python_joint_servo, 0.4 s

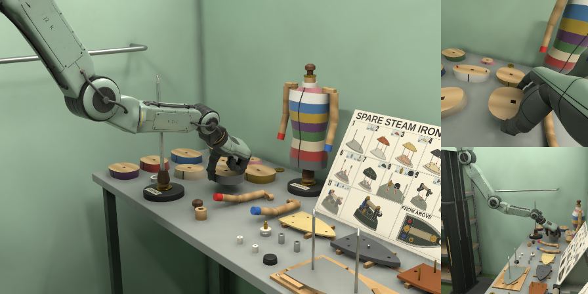R joints -17 23 55 13 -37 17, 700 270 58, -1 41 -91, 100 1 0, 55, tips 19 6 149, 20 107 150, 8 52 78, -13 50 70. Torso joints 760. Base. Camera -5 -1203 598, 41 87 -27, 90 -43 -2
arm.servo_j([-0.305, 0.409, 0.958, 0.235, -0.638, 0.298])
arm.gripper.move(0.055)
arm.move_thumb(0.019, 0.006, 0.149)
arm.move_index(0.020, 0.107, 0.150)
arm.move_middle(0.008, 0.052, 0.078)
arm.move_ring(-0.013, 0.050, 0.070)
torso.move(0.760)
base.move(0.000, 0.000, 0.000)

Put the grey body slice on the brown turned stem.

arm.servo_j([-0.326, 0.303, 1.360, 0.154, -0.923, 0.410])
arm.gripper.move(0.041)
arm.move_thumb(0.020, 0.026, 0.148)
arm.move_index(0.021, 0.088, 0.150)
arm.move_middle(0.008, 0.053, 0.077)
arm.move_ring(-0.013, 0.052, 0.067)
